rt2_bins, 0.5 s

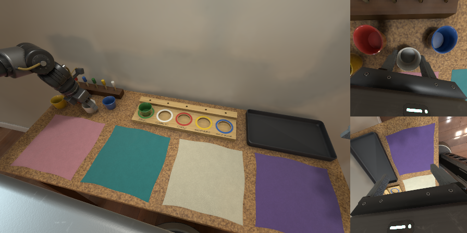R 400 -330 1093, 0 0 -100, -100 -1 0, 110. L 524 537 883, 26 -6 -97, -21 -98 0, 57. Base. Head 16 51. Camera 123 21 1447, 61 17 -78, 27 -96 0

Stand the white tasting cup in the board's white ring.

0 128 128 128 128 128 128 0 128 128 150 128 128 128 134 128 128 128 128 128
